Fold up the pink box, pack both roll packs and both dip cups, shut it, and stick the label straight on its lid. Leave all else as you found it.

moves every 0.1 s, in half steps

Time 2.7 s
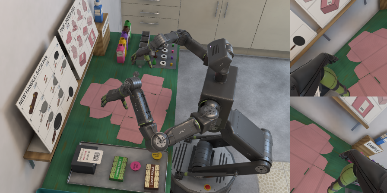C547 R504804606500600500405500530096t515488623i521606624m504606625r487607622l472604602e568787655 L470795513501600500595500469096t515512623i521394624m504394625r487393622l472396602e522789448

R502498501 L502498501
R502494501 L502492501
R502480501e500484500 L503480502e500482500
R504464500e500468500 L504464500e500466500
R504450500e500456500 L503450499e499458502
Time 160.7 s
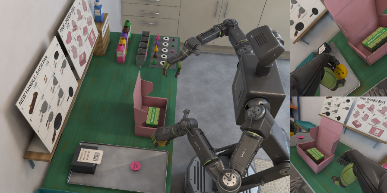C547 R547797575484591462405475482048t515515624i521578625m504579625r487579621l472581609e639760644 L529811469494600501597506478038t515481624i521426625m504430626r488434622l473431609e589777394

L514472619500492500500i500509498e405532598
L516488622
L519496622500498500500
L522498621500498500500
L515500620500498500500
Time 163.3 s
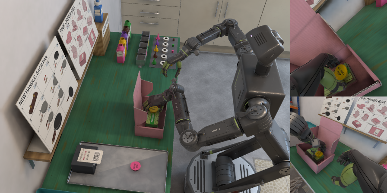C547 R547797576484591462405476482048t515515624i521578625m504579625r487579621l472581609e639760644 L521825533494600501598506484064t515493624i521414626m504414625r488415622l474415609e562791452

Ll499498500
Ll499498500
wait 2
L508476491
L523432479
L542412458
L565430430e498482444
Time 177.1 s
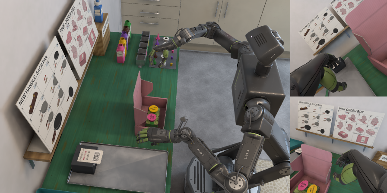C547 R523766563470584454405474515026t515526624i521567625m504567625r487568621l472570609e609760635 L510803462451587511585550482063t515492624i521414625m503415625r488414622l472412609e598777389

hold
hold
hold
R478490467508502503500 L470504488502498511500t500488500i500512500m501512500r500512500l500511500
R456480431517504504500 L438510474503496521500
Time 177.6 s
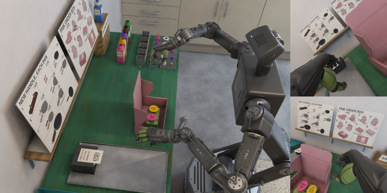C547 R522765561469584456405473516026t514526624i521567625m504567625r487568621l472570609e605759633 L507804462448585511583553482058t515490624i521417625m504417625r488416622l472415610e598779389

R447478413521504504500 L424516467504496524500t500488500i500512500m500512500r500512500l500510499
R447476413521506504500e408468421 L422516469504496527500t500492500m500505500l500503499e496522509
R449476417521506504500e417462415 L424512470506494528500t500498500i500505500m500504500r500505500l500504500e489544528
R451478421520506506500e426468412 L425508473504494527500t500497500l500504500
R450494427516504505500e438482412 L426514474504494527500t501497500
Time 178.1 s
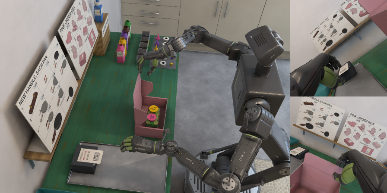C547 R506760538465590474406468514026t515526624i521567625m504567625r487568621l472570609e581752611 L484808453430570511569571489033t515478624i521430625m504430625r488430622l472427609e595789396

R449512436509504504500e454492425 L431510474503494525500t501489498i499506499m500503499
R469538463506502502500 L459510486503496514500t500497500i500502500m500501500
R492552490 L488502497501498506500t500502500i500499500
R505536503499500502500
R507512504
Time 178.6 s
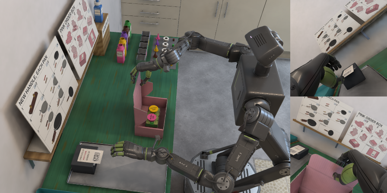C547 R499769529464591480407466514026t515526624i521567625m504567625r487568621l472570609e575754602 L474810449422561510561579492028t515474624i521431625m504431625r488430622l473428609e594799404

hold
hold
L502498501
hold
R502498504
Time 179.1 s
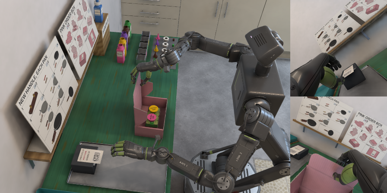C547 R499769529464591479407466514026t515526624i521567625m504567625r487568621l472570609e575755602 L474810449422561510561579492030t515476624i521431625m504431625r488430622l473428609e594799404

R503496507 L505494503
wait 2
R502498501
hold
Rt500505500i500496500m500495500r500496500l501495500
hold
R503498502t500505500i500496500m500494500r500496500l500495500
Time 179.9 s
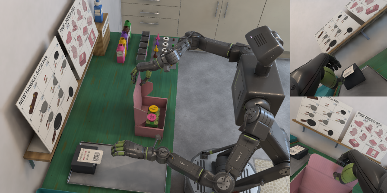C547 R499769530464591479407466514019t515530624i521565625m504564626r487565621l473566609e575755602 L475809449422561510561579492030t515476624i521431625m504431625r488430622l473428609e594799404

Rt500504500i500495500m500494500r500496500l500495500
Rt500504500m500494500r500496500l500495500
Rt500504500i500495500m500494500r500496500l500495500
Rt500504500i500495500m500494500r500495500l500495500
Rt500504500i500495500m500494500r500495500l500495500
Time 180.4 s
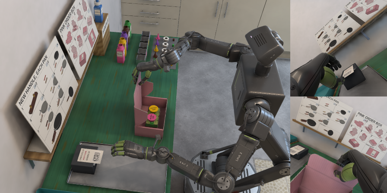C547 R499769530464591479407466514006t515536624i521558625m504555626r487559621l472559609e575755602 L475809449422561510561579492030t515476624i521431625m504431625r488430622l473428609e594799404

Rt500505500i500495500r500495500l500495500
Rt500505500i500495500m500498499r500495500l500496500
Rt501506498i500497499m501497498r500492500l500494500
Rt502520491i499491495m501493496l501498499
Rt504533483i499484492m501490495l502497499 L501498503
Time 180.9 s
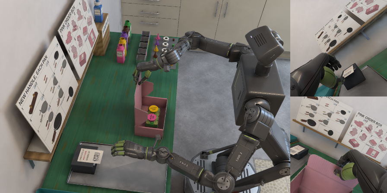C547 R499769530464591479407466514000t515537625i521553625m504552626r487551622l471553610e575755602 L475809449422561510561579492030t515476624i521431625m504431625r488430622l473428609e594799404

Rt505537480i499483492m501489495r502494497l502497499
Rt505535481r502493497l501498499
Rm500489494l501497499
Rr501494497
Ri503483491l500499500
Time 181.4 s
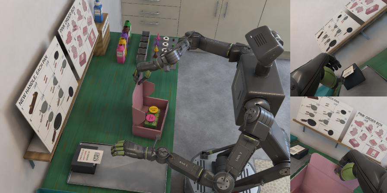C547 R499769530464591479407466514000t515540624i517553625m503550625r487549622l473551609e575755602 L474809450422561510561579492030t515476624i521431625m504431625r488430622l473428609e594799404

hold
hold
R512498500502500508500
R528500497503500521500t503533482i499482492m503491495r501496498l500499500
R538502496504500531500
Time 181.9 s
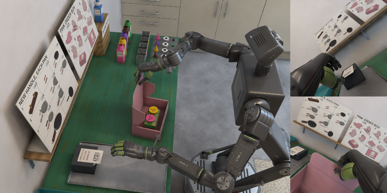C547 R500770530460589480409462513000t516540624i520553625m502550625r487549621l473551609e576756604 L474809450422561510561579492030t515476624i521431625m504431625r488430622l473428609e594799404

R541504496504500534500
R538506496504500534500e510524511
R534508496504500534500e510524511
R531512496504500534500t499533482m499490495l501499500
R530516498504500534500
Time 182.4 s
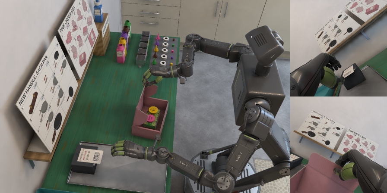C547 R509771528434573484425435511000t519540624i525554625m506550625r488548621l473550609e579764607 L474809449422561510561579492030t515476624i521431625m504431625r488430622l473428609e594799404

R527522499505500532500l502498499
R524530499505500532500
R522538500505500532500e512544500
R518548502504500531500t497532483i494480490l502498499e513544499
R508560505504502531500
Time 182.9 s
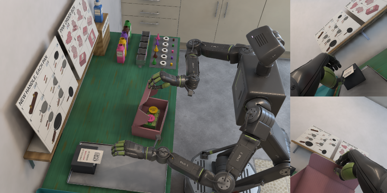C547 R516774527414549486450414507000t519542623i525555626m504551626r487549621l474551609e582774608 L475809449421561510561579492030t515476624i521431625m504431625r488430622l473428609e593799404

R498574506505502529500t501532482i495481491m501489494l499499500
R491576506505502529500
R488572507504500531500t503534481i498484492l499500500e509546479
R491556506502500523500
R495538504500500507500t504536480i502487494r502491496l500499500
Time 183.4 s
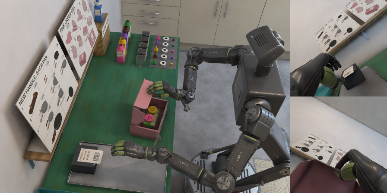C547 R515787527402518489482402503000t516539624i518551624m507554626r487555623l473551609e585786604 L475809450422561510561579492030t515476624i521431625m504431625r488430622l473428609e593799404

R495528504i502485492r502491496
hold
Rr501492496l500497499
R503516502495498482500t501519493i499492497m498492497r500496498l500498499
R519504500495498468500t500499500i501500500m500499500r500499500l499500500
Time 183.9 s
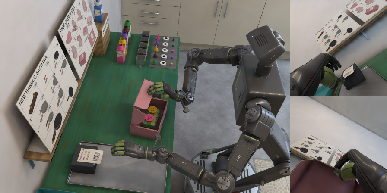C547 R515788527402516490483401502000t517539624i521552624m507555626r487556623l474552610e585786604 L475809450421561510561579492030t515476624i521431625m504431625r488430622l473428609e593799404

R526490500494498458500t500498500i501502500m501502500r500502500l499502500
R525476502492498457500t500497500i501503500m501503500r500504500l500503500e497472515
R522466502491500459500t500492499i500510500m501512500r500510499l500516500e491466511
R522458500493500462500t499479499i501522500m499523498r501522498l500524500e488464504
R517456499494498465500t499473500i499530499m498529497r501525499l499527501e487462501 L504496500
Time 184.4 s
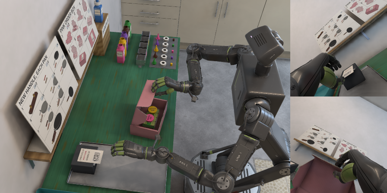C547 R522782526415550487449415508023t516528624i522565625m508568627r487568622l473567610e584779607 L474809450422561510561579492030t515476624i521431625m504431625r488430622l473428609e593799404

R511454498491496466500i499532497m497519498l500518500
R506454499488494466500i498517499m497508500r500509500l500509499
R503452499487494468500i499502501l500505498
R500454500487492468500i500494502l499508498
R497456501486492470500l498508498e496458507
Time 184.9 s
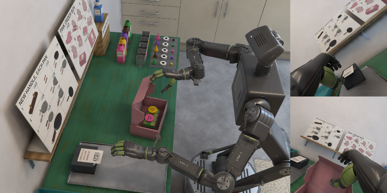C547 R524771525435572476424436512066t515507624i521589625m505587626r488586622l474585610e581769609 L474809450422561510561579492030t515476624i521431625m504431625r488430622l473428609e594799404

R489458502485492469500l499504499e497458508
R481460504485494469500i500499500
R474466507485494469500
R471468508484494470500
R465476510485496469500
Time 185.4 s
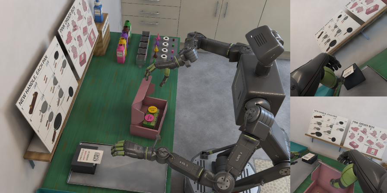C547 R519762525460583461408462514064t515507624i521587625m504587626r488587622l473589609e580760609 L474809450422561510561579492030t515476624i521431625m504431625r488430622l473428609e594799404

R457488511490498467500
R450502511493500467500
R446510510493500467500
R459510509495500475500
R482504505498502489500
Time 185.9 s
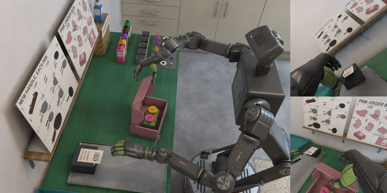C547 R507762527486588454401492514064t515507624i521587625m504587626r488587622l473589609e576757603 L474809450422561510561579492030t515476624i521431625m504431625r488430622l473428609e594799404

hold
hold
hold
R488520511500506493500
R476544518497512486500
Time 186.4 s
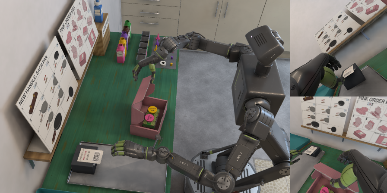C547 R505764528488588454402495517064t515507624i521587625m504587626r488587622l473589609e576757602 L475809449422561510561579492030t515476624i521431625m504431625r488430622l473428609e594799404

R473554520495514482500e497512493
R481550519496514481500
R507540507497508479500
R534540496495504478500t498502500
R543542492495502482500
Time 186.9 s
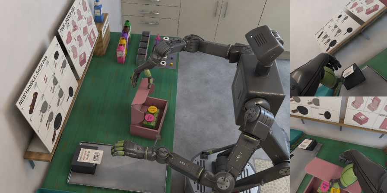C547 R505777530501587451405515526066t517506624i521587625m504587626r488587622l473589609e575761601 L475809450422561510561579492030t515476624i521431625m504431625r488430622l473428609e594799404

R540544493497500486500
R538548493498500489500t497502500
R533550493497500493500t497502500
R524556496498500499500t497503500
R512558500501498503500t498504500i500499500r499500500l500497500
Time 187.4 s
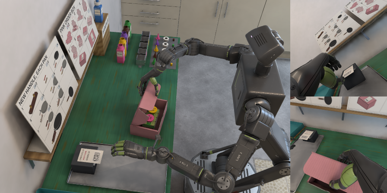C547 R513790528507586449406523526070t516502624i521587625m505588625r488589622l473589609e578769604 L475809449422561510561579492030t515476624i521431625m504431625r488430622l473428609e594799404

R505540503t500512500i500495500m499498499l500494500
R502516504502500501500t500511500m499497499r500499500
Rr500498500l499501500
Rt499509500i500498500m500497500l499499500
Rt499509500i500497500m500496500
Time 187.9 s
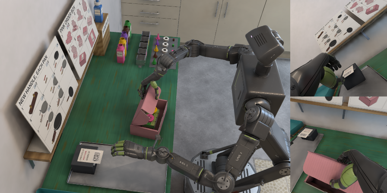C547 R513795528506586450405521525064t516505624i521583625m504587625r488589621l473587609e579771604 L474809450422561510561579492030t515476624i521431625m504431625r488430622l473428609e594799404

R506504502501502503500r500497500l500499500
R509508501502502511500l499498500
R510510499504500517500
R512508500505500518500r500497500
R517512499506500520500l500498501e512510515
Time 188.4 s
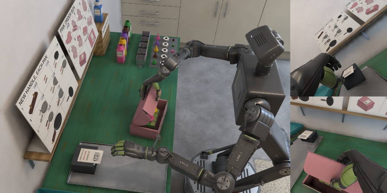C547 R515796527498588452404512526060t516507624i521581625m505585625r488588621l472585609e581773606 L475809450422561510561579492030t515476624i521431625m504431625r488430622l473428609e594799404

R524520496506500528500t499508500i499497500m500496500l500497501e517516518
R529526495508500532500r500498500l500498500
R532528495510500533500t499508500l500501500
R530530493509500534500l499500500
R528530494507500533500t499506500l500499500
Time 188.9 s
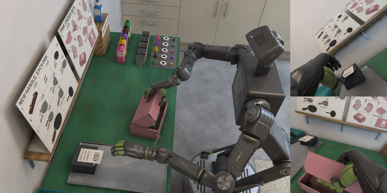C547 R521802526471587460405480525057t516510624i521580625m505584625r488586621l472584609e586780610 L475809449422561510561579492030t515476624i521431625m504431625r488430622l473428609e594799404

R527532496507500533500t499504500i500499500l501500500
R527536496507500533500t499503500m499498501l500501500
R528540494508500529500t499502500i501500500r500499500
R528542494505500522500e521536497
R521532497503500514500m500498500r500499500
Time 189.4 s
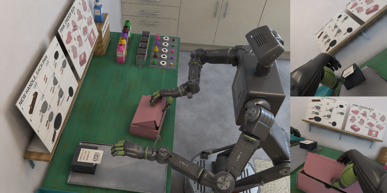C547 R527812524448578465414454523060t515508625i521580625m504585626r488587621l472585609e592792610 L475809450422561510561579492030t515476624i521431625m504431625r488430622l473428609e594799404

R510514499t500505500i499499500m500496499
Rt499507500i499496500m500493499
Rr500497500
hold
R503504499
R500496500
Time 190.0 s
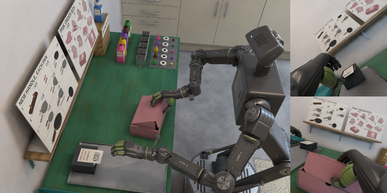C547 R527812524446577466416451522059t516510625i521582625m504587626r488589621l472586609e593792610 L475809450422561510561579492030t515476624i521431625m504431625r488430622l473428609e594799404

R496494502
R492496505
R493502503r500497500
R498506503i500499500m500497500r500499500
R499510502t499504500
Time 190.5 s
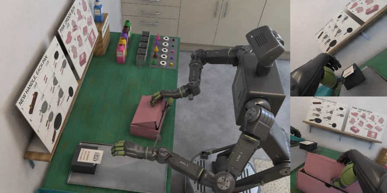C547 R526812524446577466416451523056t515510625i521579625m504584625r488586621l472585609e593792610 L475809449422561510561579492030t515476624i521431625m504431625r488430622l473428609e594799404

R499514502t499503500i500501500
Ri500502500m500498500
Rt500503500
Rr499499501
Rt501506500i500498500m499497500r499498501
Rt501508500i500497500
R499504497497500491500t500504500i500499500m500498500r500499500
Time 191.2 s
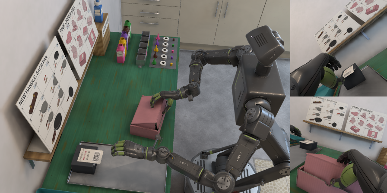C547 R526813524446577466416451522058t515508625i521579625m504584625r488586622l472585609e593793609 L475809450422561510561579492030t515476624i521431625m504431625r488430622l473428609e593799404

R502506489494502477500t500499500i500502500m501500500r501500499
R506510487492502468500t500497500i500505500m501503500r501503499l500502500
R512516489491500466500t500495500i500506500m500504500r500504500l501501501e485486493
R513520494490500467500t500498500i500504500e489486498
R511520498492500471500l500502500
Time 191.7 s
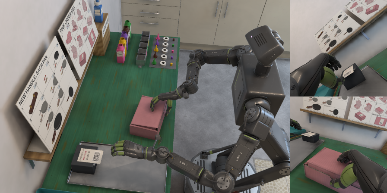C547 R528817522465585461407474526065t515505625i521584625m505587625r488592621l473587610e590790607 L474809450422561510561579492030t515476624i521431625m504431625r488430622l473428609e594799404

R508516498494500480500r500497500
R504506500497500491500
R502484501r500495501
R498448503r499493501
R490418505i500504500r499495500l500502499e477458502
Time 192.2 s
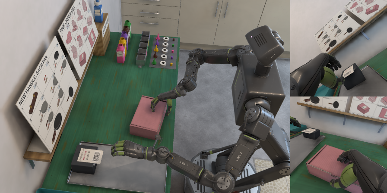C547 R529814521476587458405486526065t515506625i521585625m505588625r488590621l473589609e588788607 L474809450422561510561579492030t515476624i521431625m504431625r488430622l473428609e594799404

R486412507r499498500e476450501
R487436506i500503500
R495470504r500501500
Rm499500500
R502496501
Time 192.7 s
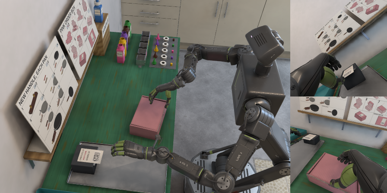C547 R527802522476587458404486526067t515506625i521588625m504588625r488589621l473587610e585781607 L475809450422561510561579492030t515476624i521431625m504431625r488430622l473428609e594799404

hold
hold
R499498521507486500500t500504500i500495500m500495500r500495500l499499499 L494504501501500503500
R494498539513474501500 L488512504501500506500
R493496548514470500500m500495500r500495500l499500499 L484518506501500506500
R494496546514470500500t500503500i500495500m500495500r500495500l499502499 L484516506500500504500
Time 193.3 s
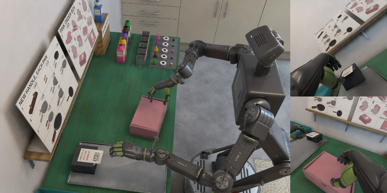C547 R526802528482591462402485510059t515509625i521584625m504583625r488584621l473583611e588777614 L472812450420559510559581493030t515476624i521431625m504431625r488430622l473428609e593803409

R494494546514470500500t500504500i500495500m500495500r500495500l499503498 L483516504498500506500
R495496544514470500500i500495500m500495500r500495500l499503498 L484516502500500507500
R495496544514470500500t500504500i500495500m500495500r500495500l499508498 L486516503501500506500
R495496544514470500500t500504500i500495500m500494500r500495500 L483514504501500506500
R493496543513470501500t500504500i500495500m500495500r500495500 L482510502500500507500
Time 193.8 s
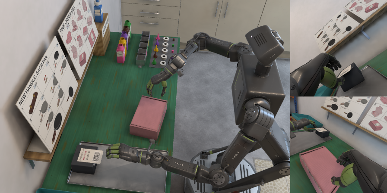C547 R524801539491595470403485483048t515514625i521577626m504576626r488577621l473586610e594770623 L467816450417555510555583493030t515476624i521431625m504431625r488430622l473428609e593812421

R494500539515470503500t500504500i500495500m500494500r500495500e512474518 L482512502
R494502534514468504500t500504500i500494500m500494500r500495500 L480506501501500506500
R495504530512468508500t500505500i500495500m500494500r500496500 L478504500e480522604
R494508527509468508500t500505500i500494500m500494500r500496500 L479508503500498504500e476508592
R494510527510470507500t500505500i500494500m500494500r500496500 L478506505500498504500e472494565
